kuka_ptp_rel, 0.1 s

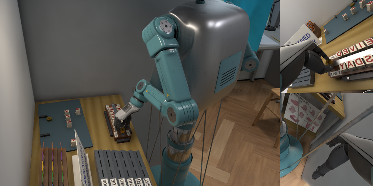R joints -32 29 -29 121 5 -49 -2, 161 -151 -5, -11 -10 -99, 76 63 -15, 96, tips 15 -12 123, 21 106 124, 4 106 125. L joints -45 13 -13 133 -38 -90 102, 128 315 58, 0 0 -100, -17 -99 0, 9, tips 15 -30 124, 15 -65 125, 6 -44 63. Torso joints 431. Base. Camera -578 987 869, 57 -63 -53, -71 -70 7

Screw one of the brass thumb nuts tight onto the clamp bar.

L: PTP_REL {A1 0.12, A2 -0.08, A3 0.01, A4 -0.62, A5 -0.02, A6 0.42, A7 0.25}
L: GRIP(0.0)
